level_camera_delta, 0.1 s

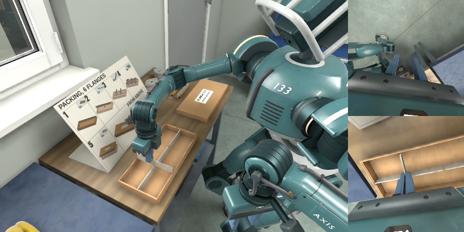R -86 615 517, 1 100 -1, 45 1 89, 2. L 159 499 236, 0 100 0, -98 0 -21, 36. Base. Camera 679, 0 63 78, 100 0 0

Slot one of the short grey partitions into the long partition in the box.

R499510500500500500498 B500500500
